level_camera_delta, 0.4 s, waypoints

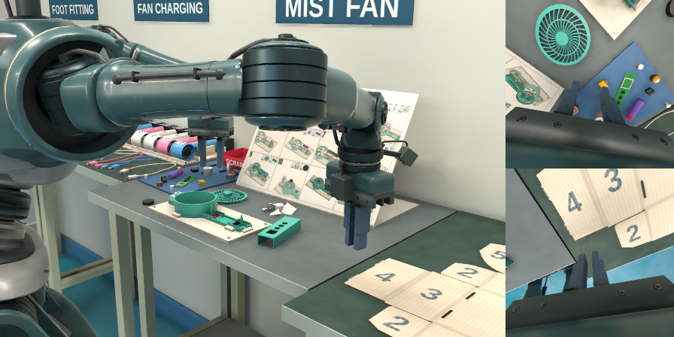R 165 354 827, 0 100 0, 52 0 -86, 10. L -109 379 1398, 0 100 0, -96 0 28, 36. Base. Camera 452, 0 27 96, 100 0 0

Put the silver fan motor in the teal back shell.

R500500500 L536508570500557500500 B500500500
